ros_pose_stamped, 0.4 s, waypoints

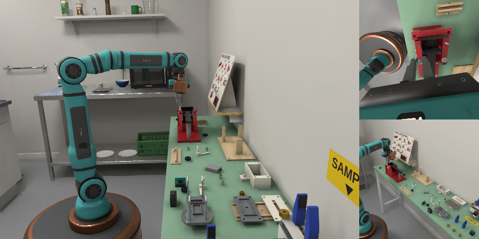R 485 318 177, 1 -1 -100, 95 31 1, 17. Camera 761 -1204 490, -17 95 -26, 98 17 -3
pose: {position: {x: 0.4847, y: 0.3177, z: 0.1767}, orientation: {x: 0.589, y: 0.808, z: 0.000, w: 0.005}}
gripper: {position: 0.0169}

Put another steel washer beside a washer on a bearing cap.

pose: {position: {x: 0.4811, y: 0.3465, z: 0.1554}, orientation: {x: 0.641, y: 0.768, z: -0.001, w: 0.000}}
gripper: {position: 0.0000}
